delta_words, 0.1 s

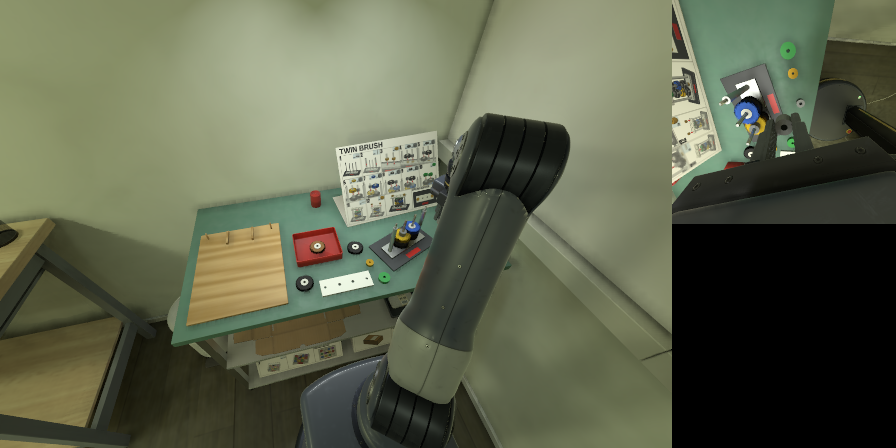R 315 527 530, 0 100 0, 57 0 -82, 23. Base. Head -16 46. Camera 1543, 0 72 69, 100 0 0

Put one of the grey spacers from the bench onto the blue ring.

R left 29 up 1 away 41 ccw 1 close 8 E499500
